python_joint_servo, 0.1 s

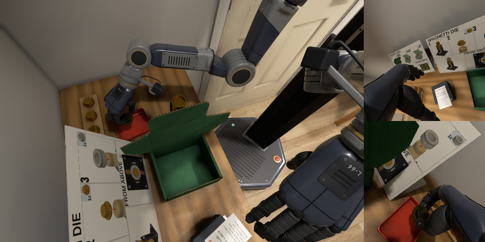R joints 15 27 29 75 12 -72 -44, 524 -427 95, -1 1 -100, 100 -3 -1, 24, tips 15 29 124, 23 67 125, 5 68 125, -10 43 56, -22 42 51. L joints -63 65 43 97 -55 -98 -7, 504 3 387, 0 0 -100, -100 0 0, 96, tips 15 12 123, 21 -106 124, 4 -106 125, -13 -107 122, -28 -104 102. Torso joints 695. Base. Camera 641 -93 716, -35 -27 -90, -68 74 4
right.servo_j([0.264, 0.471, 0.509, 1.309, 0.213, -1.249, -0.767])
right.gripper.move(0.024)
right.move_thumb(0.015, 0.029, 0.124)
right.move_index(0.023, 0.067, 0.125)
right.move_middle(0.005, 0.068, 0.125)
right.move_ring(-0.010, 0.043, 0.056)
right.move_little(-0.022, 0.042, 0.051)
left.servo_j([-1.105, 1.141, 0.753, 1.685, -0.963, -1.716, -0.131])
left.gripper.move(0.096)
left.move_thumb(0.015, 0.012, 0.123)
left.move_index(0.021, -0.106, 0.124)
left.move_middle(0.004, -0.106, 0.125)
left.move_ring(-0.013, -0.107, 0.122)
left.move_little(-0.028, -0.104, 0.102)
torso.move(0.695)
base.move(0.000, 0.000, 0.000)

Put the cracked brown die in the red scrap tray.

right.servo_j([0.264, 0.456, 0.510, 1.294, 0.225, -1.216, -0.785])
right.gripper.move(0.009)
right.move_thumb(0.017, 0.055, 0.114)
right.move_index(0.021, 0.053, 0.121)
right.move_middle(0.005, 0.054, 0.119)
right.move_ring(-0.011, 0.043, 0.056)
right.move_little(-0.021, 0.041, 0.051)
